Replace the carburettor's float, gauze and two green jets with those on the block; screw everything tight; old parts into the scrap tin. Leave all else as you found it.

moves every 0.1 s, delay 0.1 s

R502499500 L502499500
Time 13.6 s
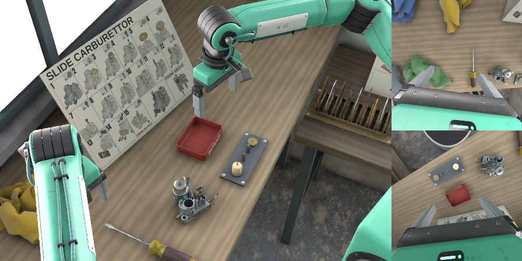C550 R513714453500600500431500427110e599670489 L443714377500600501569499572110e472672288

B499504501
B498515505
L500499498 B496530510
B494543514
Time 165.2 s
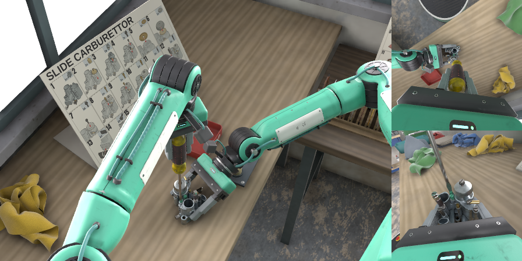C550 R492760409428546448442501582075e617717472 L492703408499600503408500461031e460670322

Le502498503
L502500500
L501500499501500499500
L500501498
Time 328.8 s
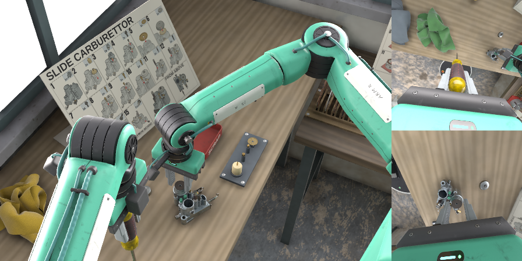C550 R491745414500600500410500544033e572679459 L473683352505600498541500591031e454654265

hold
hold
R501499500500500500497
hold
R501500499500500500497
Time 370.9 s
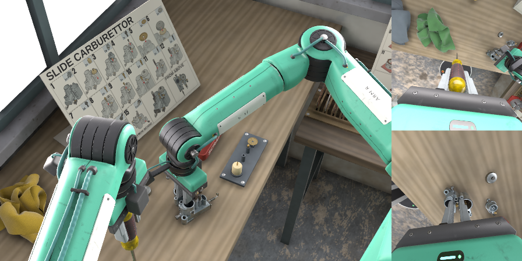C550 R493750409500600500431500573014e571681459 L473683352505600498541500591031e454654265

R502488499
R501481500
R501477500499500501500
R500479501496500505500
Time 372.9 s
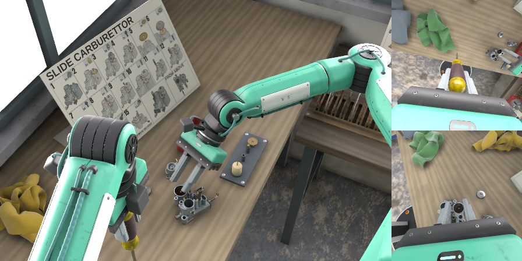C550 R490744413449571451431500573030e606704472 L473683352505600498541500591031e454653265

hold
R500501500501500500478
R500503500
R500504499500499500500
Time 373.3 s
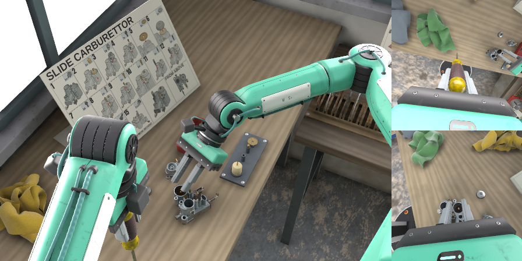C550 R490745413448571452431499573006e606705472 L473683352505600498541500591031e454653265

R501504499
R501503499
R501503500
R501503499
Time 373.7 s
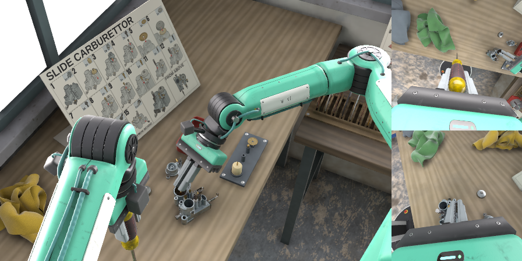C550 R490746413449571451431500572006e606706472 L473683352505600498541500591031e454653265

R501504499
R500504499
R500505500
R501505500
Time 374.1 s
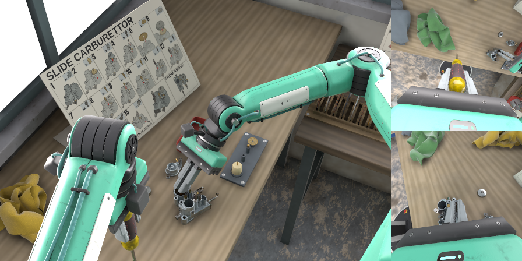C550 R490749413449571451431500572006e606707472 L473683352505600498541500591031e454653265

R501505499
R501504499
hold
R501502499
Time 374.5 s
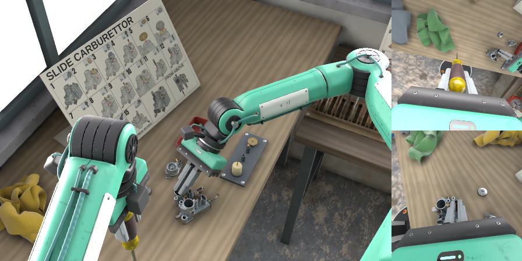C550 R490750413449571451431499572006e606708472 L473683352505600498541500591031e454653265

R501503499
hold
hold
R501502500500500499497
hold
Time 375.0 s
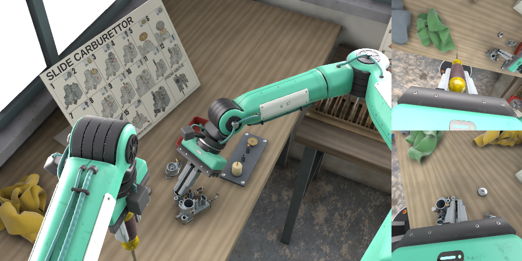C550 R490751413448570451431499572005e606708472 L473683352505600498541500591031e454653265

R501502499
hold
hold
R501502499501500499504
hold
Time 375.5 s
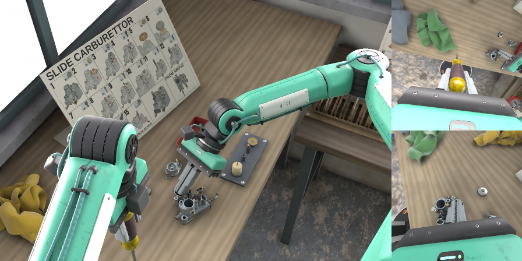C550 R490751413449571451431500572002e606708472 L473683352505600498541500591031e454653265

hold
R501502499500500500500
hold
hold
R501496499
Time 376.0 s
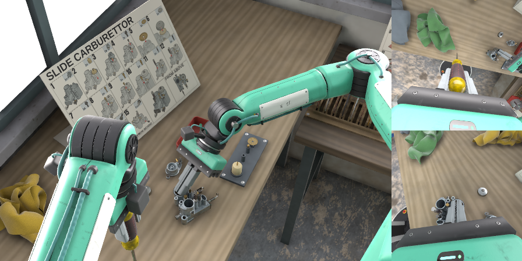C550 R490751413449571451431499572002e606708472 L473683352505600498541500591031e454653265

R501489499e498491501
R500484499e498490501
R501483499
R501483499
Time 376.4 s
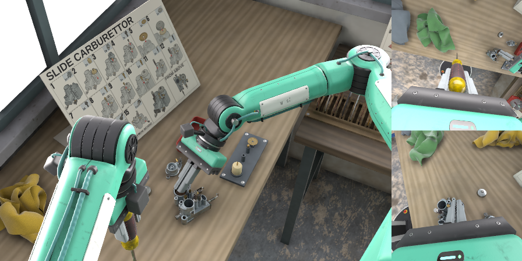C550 R490747413449571451431500572002e606704472 L473682352505600498541500591031e454654265

R501484500
R500484499
R500482499
R501475499
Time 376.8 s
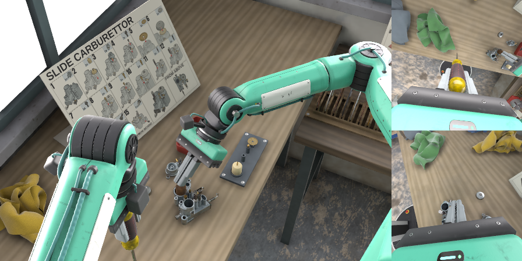C550 R490740413449571451431500572002e606702473 L473683352505600498541500591031e454654265

R502469502
R505471516
R508478533
R511487546
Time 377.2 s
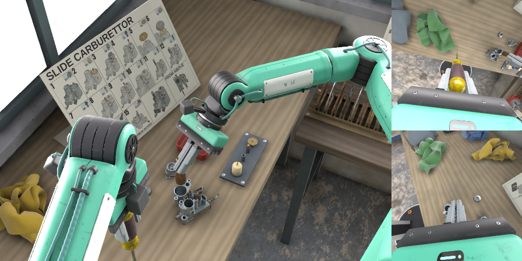C550 R491728418449571452431500572002e609698473 L473683352505600498541500591031e454654265

R513495551e520501502
R514499553
R514499552
R513499552
